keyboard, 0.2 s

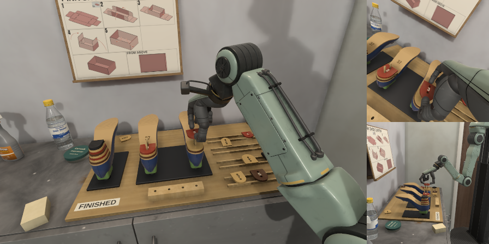R 21 271 474, -17 99 0, -20 -3 98, 27, tips 22 24 129, 23 88 131, 8 54 76, -14 51 68. Base. Camera 423, -2 43 90, 100 5 0

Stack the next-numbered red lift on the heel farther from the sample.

> f4 j1 x15
